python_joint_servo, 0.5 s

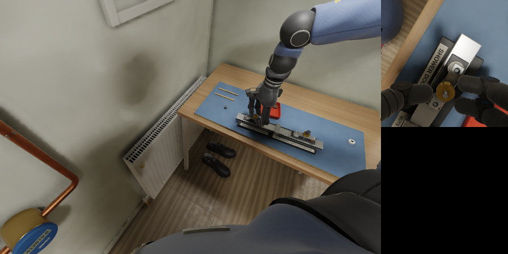R joints -38 116 29 134 -67 6 165, 528 -422 69, 0 0 -100, 96 -27 0, 28, tips 0 -26 158, 15 25 160, -15 24 160. Torso joints 537. Base. Camera 140 -15 607, 60 -17 -78, -26 -96 1
arm.servo_j([-0.668, 2.017, 0.510, 2.332, -1.173, 0.102, 2.883])
arm.gripper.move(0.028)
arm.move_thumb(0.000, -0.026, 0.158)
arm.move_index(0.015, 0.025, 0.160)
arm.move_middle(-0.015, 0.024, 0.160)
torso.move(0.537)
base.move(0.000, 0.000, 0.000)

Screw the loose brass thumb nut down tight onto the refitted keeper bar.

arm.servo_j([-0.653, 2.028, 0.488, 2.329, -1.160, 0.108, 2.047])
arm.gripper.move(0.027)
arm.move_index(0.015, 0.024, 0.160)
